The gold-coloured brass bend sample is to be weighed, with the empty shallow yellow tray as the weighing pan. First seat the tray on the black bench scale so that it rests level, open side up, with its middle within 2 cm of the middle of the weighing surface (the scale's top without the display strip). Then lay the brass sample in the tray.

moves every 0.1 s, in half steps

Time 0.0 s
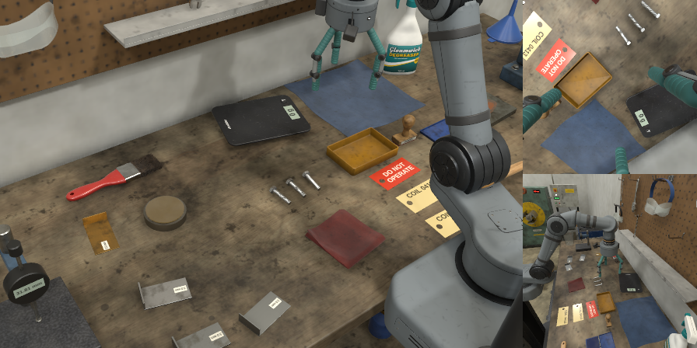C541 R551672533500600500420500440128e579595481

hold
B500505500
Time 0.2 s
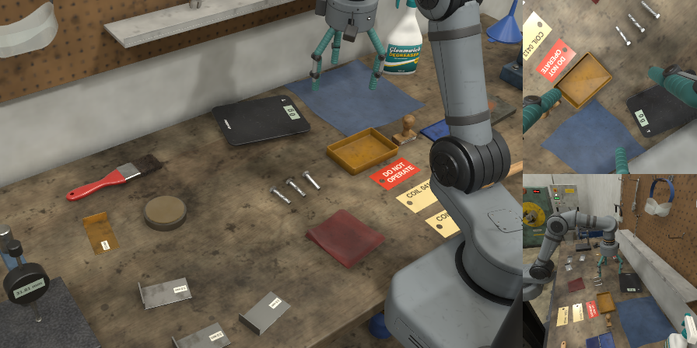C541 R551672533500600500420500440128e579595481

B500517500
B500533500
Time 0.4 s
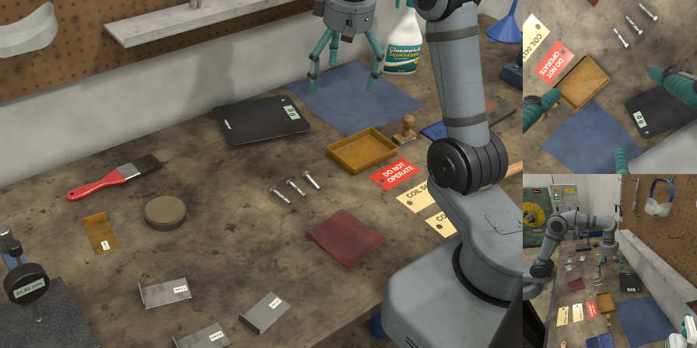C541 R548672531499600499420499440128e577595479

B500546501
B500553501
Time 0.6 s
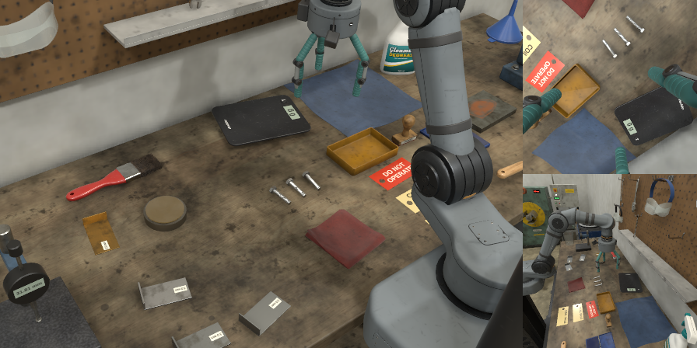C541 R538672523500600500420499440128e570595474

B500554501
B500547500
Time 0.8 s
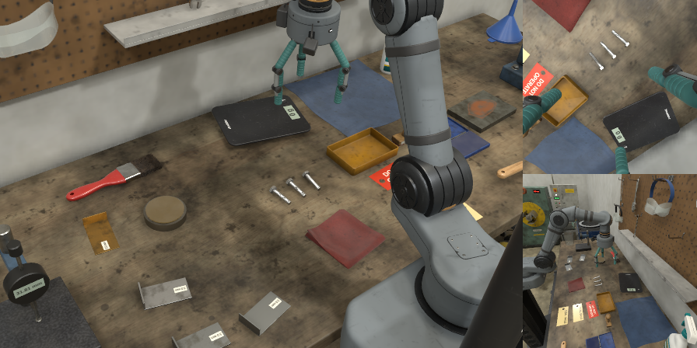C541 R529672516500600500420500440128e560595466

B500535500
B500519500
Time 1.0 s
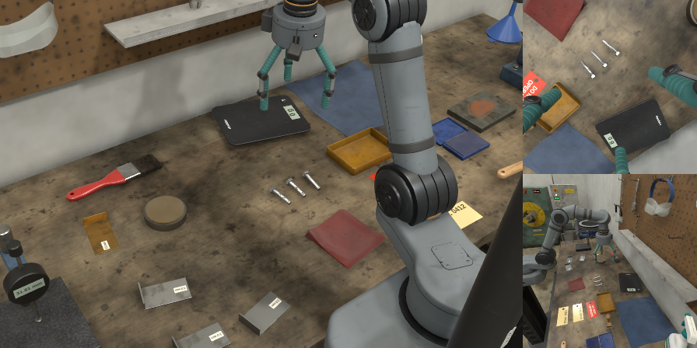C541 R523672512500600500420500440128e553595461

hold
hold
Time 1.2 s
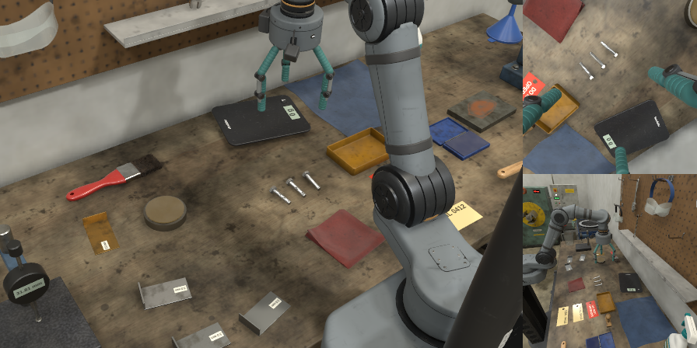C541 R522672512500600500420500440128e551595460

hold
hold
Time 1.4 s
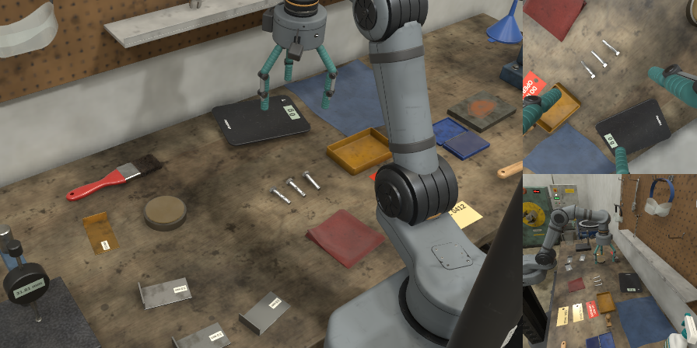C541 R524672513500600500420500440128e552595461

hold
hold
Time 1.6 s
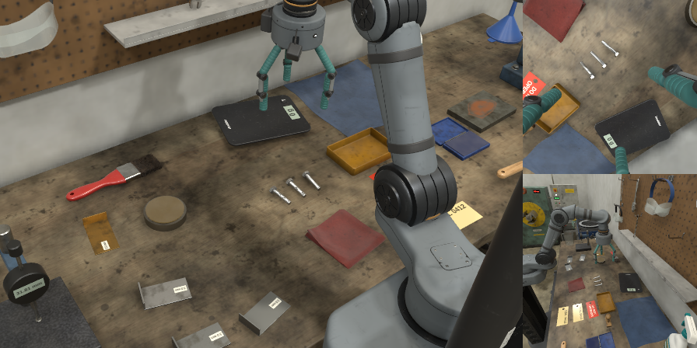C541 R523672512500600500420500440128e552595461

hold
hold
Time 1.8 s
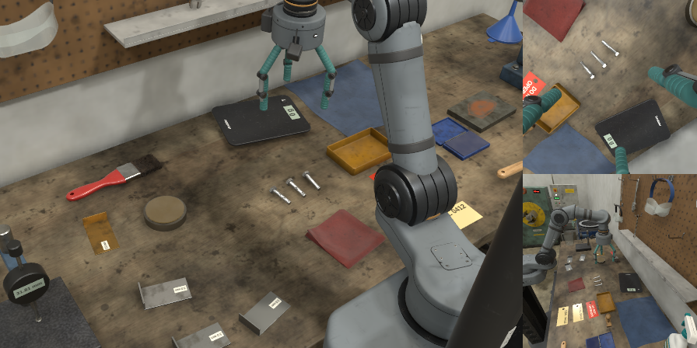C541 R523672512500600500420500440128e552595461

hold
R521522506505500503460
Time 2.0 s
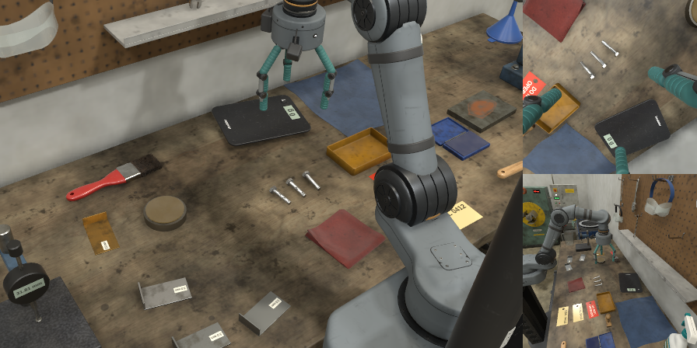C541 R523673512500600500420500439128e552595461

R543544513511500509460
R561558515513500512460
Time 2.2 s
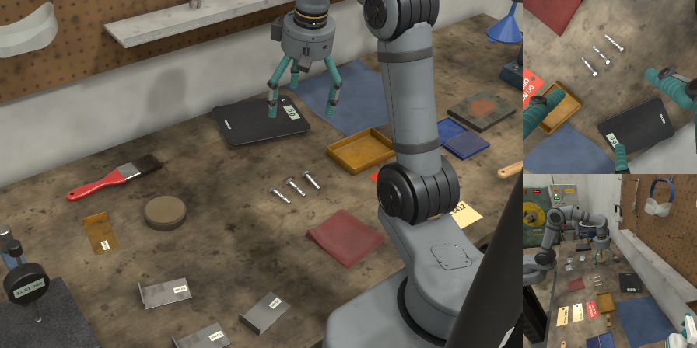C541 R527677514497600504420500440120e556594459

R566562517516500512460
R566564517516500512460
